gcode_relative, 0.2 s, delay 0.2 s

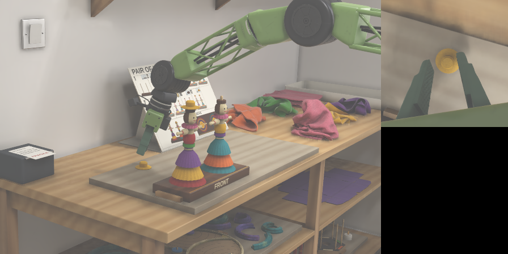R 1237 86 865, 29 18 -94, 50 -87 -1, 36. Camera 95 1469 1389, 56 -80 -24, -81 -58 3

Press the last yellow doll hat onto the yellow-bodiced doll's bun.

G91 G1 X0.0 Y-0.2 Z0.0
